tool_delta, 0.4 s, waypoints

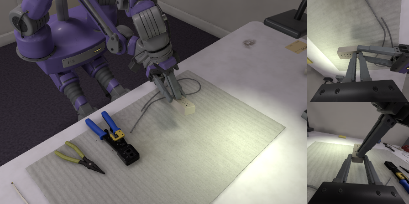R 68 602 674, 42 13 -90, -89 -15 -44, 37. L 67 580 664, 33 94 -5, -45 21 87, 8. Camera 679, 0 68 73, 100 0 0

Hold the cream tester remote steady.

R500500500500500500463 L498500497500500500506
